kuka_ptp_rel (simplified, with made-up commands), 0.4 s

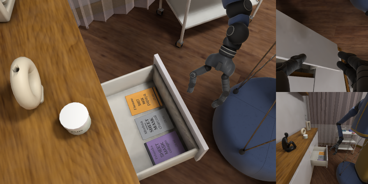R joints 39 50 -120 117 34 -37 -46, 414 -97 173, 52 46 -72, -66 75 0, 87, tips 0 -56 177, 15 54 178, -15 55 178. Torso joints 689. Camera 766 289 1127, -10 -44 -89, -97 26 -2

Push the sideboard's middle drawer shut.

PTP_REL {A1 -0.26, A2 -2.41, A3 0.62, A4 -6.76, A5 -2.24, A6 3.80, A7 4.13}
GRIP(87.9)
